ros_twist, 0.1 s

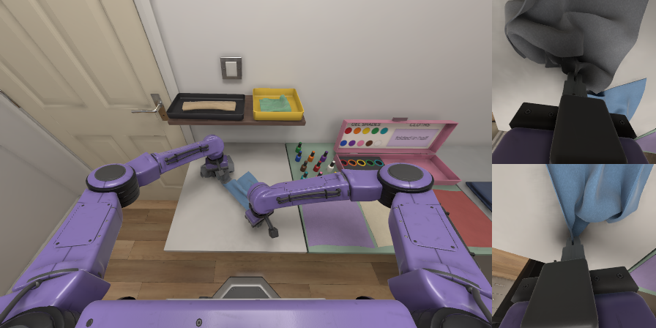R 370 -48 29, 1 0 -100, 57 -82 0, 2. L 600 127 23, -1 -1 -100, 17 -98 1, 3. Base. Head 0 50. Camera 127 0 679, 64 0 -77, 0 -100 0

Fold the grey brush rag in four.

right_twist: {linear: {x: 0.000, y: 0.000, z: 0.000}, angular: {x: 0.00, y: 0.00, z: 0.00}}
right_gripper: {position: 0.002}
left_twist: {linear: {x: 0.011, y: 0.011, z: -0.003}, angular: {x: 0.00, y: 0.00, z: 0.00}}
left_gripper: {position: 0.002}
cmd_vel: {linear: {x: 0.000, y: 0.000}, angular: {z: 0.00}}
head: {pan: 0.00, tilt: 0.00}
